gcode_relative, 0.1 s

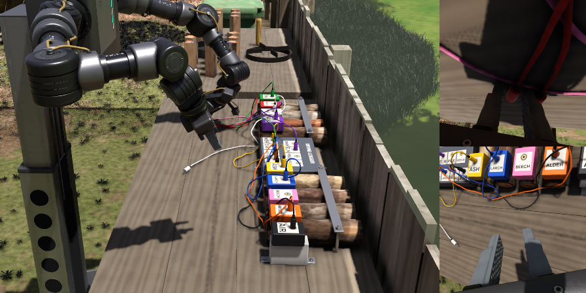R 477 -401 1145, 33 41 -85, 33 -89 -30, 27. L 395 443 866, -50 32 -81, -53 -85 0, 23. Base. Camera 537 -1652 1701, -3 91 -42, 100 4 0

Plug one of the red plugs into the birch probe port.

T2 G91 G1 X0.3 Y-0.1 Z-0.5 A0.0 B0.0 C0.0 S0.8
